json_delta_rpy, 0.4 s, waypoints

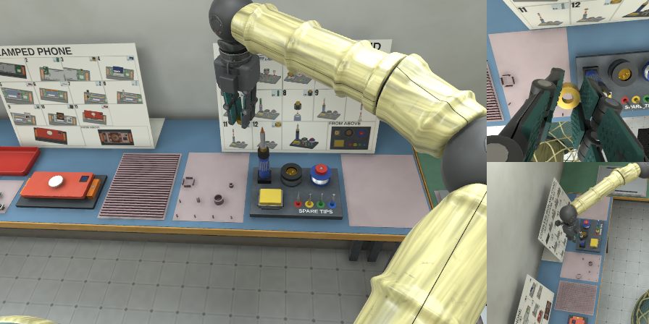R 705 142 207, -1 0 -100, 9 -100 0, 20. Camera 181 -227 755, 54 39 -74, 52 -85 -7

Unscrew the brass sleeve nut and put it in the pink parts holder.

{"arm": {"position": {"x": 6.0, "y": 37.5, "z": -83.0}, "rotation": {"roll": 0.3, "pitch": -0.2, "yaw": -33.4}, "grip": 0.00}}
